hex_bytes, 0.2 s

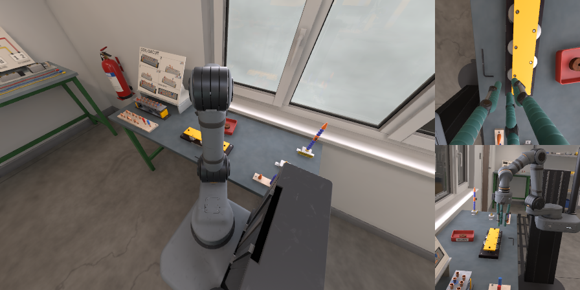R -12 571 519, 1 100 1, -23 -1 97, 30. Base. Head -59 49. Camera 670, 0 75 66, 100 0 0

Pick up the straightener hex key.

8CB7F28037F27F7329C4E800800800800800
